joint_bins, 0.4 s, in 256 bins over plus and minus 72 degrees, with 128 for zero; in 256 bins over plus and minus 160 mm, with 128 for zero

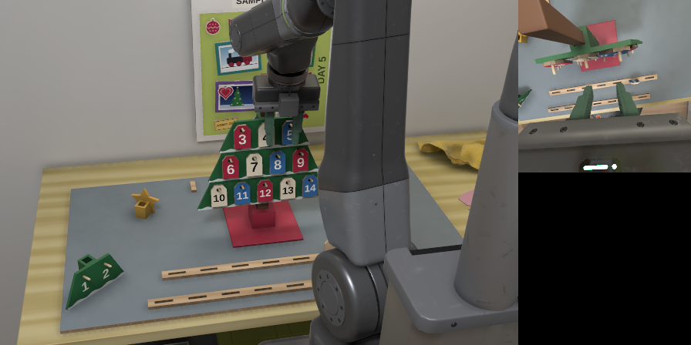R joints -13 18 100 -3 53 19, 479 19 257, 15 -1 -99, -8 -100 -1, 36. Torso joints 504. Base. Camera -545 274 838, 83 -17 -53, -19 -98 1

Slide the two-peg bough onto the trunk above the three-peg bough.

108 135 127 134 135 166 59 128 128 128 128
